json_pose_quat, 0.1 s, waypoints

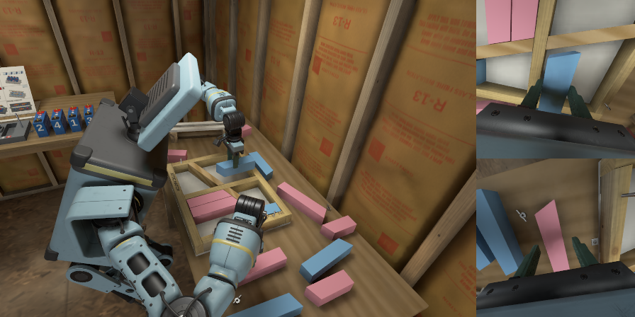R 423 -282 100, 1 0 -100, -26 97 0, 63. L 450 167 130, 0 0 -100, -27 96 0, 49. Base. Camera 284 -762 843, 16 79 -59, 98 -17 4
{"right": {"position": [0.423, -0.282, 0.100], "rotation": [0.004, -0.129, 0.992, -0.001], "gripper": 0.063}, "left": {"position": [0.450, 0.167, 0.130], "rotation": [0.001, -0.135, 0.991, 0.000], "gripper": 0.049}, "base": [0.000, 0.000, 0.000]}

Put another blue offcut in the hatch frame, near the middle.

{"right": {"position": [0.419, -0.288, 0.100], "rotation": [0.001, -0.122, 0.993, -0.002]}, "left": {"position": [0.447, 0.163, 0.122], "rotation": [-0.001, -0.125, 0.992, 0.001], "gripper": 0.047}}
